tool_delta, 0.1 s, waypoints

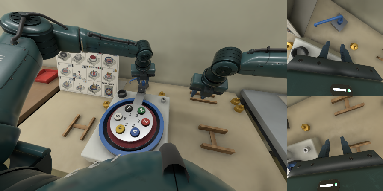R 245 334 335, 10 94 33, 95 1 -30, 34. L -4 357 470, -1 94 34, 100 0 5, 34. Base. Head 12 45. Camera 1266, 0 71 71, 100 0 0

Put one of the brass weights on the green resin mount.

R515527509498500505500 L499529510500501499500 B500500500 E498498
